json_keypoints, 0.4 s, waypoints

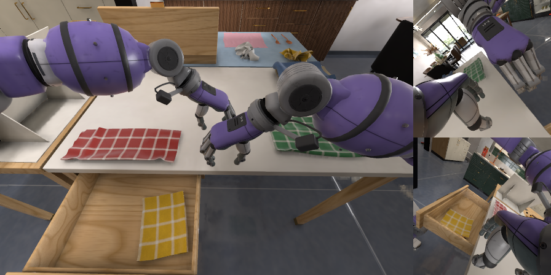R 390 -45 912, 0 0 -100, 3 100 0, 46, tips 14 16 124, 21 77 125, 4 78 126, -12 78 121. L 509 -24 913, 3 -4 -100, -3 100 -4, 46, tips 15 -17 124, 21 -77 126, 4 -77 126, -13 -78 122. Base. Head 0 50. Camera 179 0 1251, 64 0 -77, 0 -100 0
{"right": {"points": [389.7, -45.0, 1031.8, 388.9, -78.1, 911.8, 391.0, -12.0, 911.8], "thumb": [14.4, 16.2, 124.3], "index": [21.3, 77.0, 125.4], "middle": [4.4, 77.6, 125.5], "ring": [-12.5, 77.6, 121.4]}, "left": {"points": [505.5, -19.1, 1032.9, 508.0, 9.2, 911.8, 509.7, -56.3, 914.3], "thumb": [14.6, -16.5, 124.3], "index": [21.2, -77.0, 125.6], "middle": [3.7, -77.2, 125.7], "ring": [-12.9, -78.1, 121.9]}, "base": [0.0, 0.0, 0.000], "head": [-0.001, 0.872]}

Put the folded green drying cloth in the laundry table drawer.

{"right": {"points": [451.0, -92.6, 1021.9, 450.0, -127.8, 901.9, 452.6, -57.7, 901.8], "thumb": [15.4, 14.1, 124.3], "index": [21.3, 79.1, 125.5], "middle": [4.3, 79.6, 125.5], "ring": [-12.5, 80.6, 121.4]}, "left": {"points": [565.9, -59.9, 1022.9, 568.9, -29.6, 901.7, 570.8, -99.1, 904.4], "thumb": [14.6, -14.5, 124.3], "index": [21.2, -79.0, 125.6], "middle": [3.7, -79.3, 125.7], "ring": [-12.9, -80.1, 121.9]}, "head": [0.000, 0.869]}
